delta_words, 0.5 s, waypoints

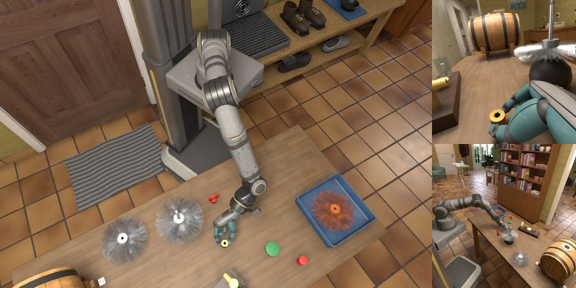R 31 936 153, 5 60 -80, -100 0 -7, 7, tips 13 25 104, 13 53 105, 5 37 56. Base. Camera 956, 0 87 49, 100 0 0

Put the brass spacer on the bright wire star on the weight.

R left 14 up 88 away 6 cw 4 close 7t501512496i502488496m500501497 B500500500
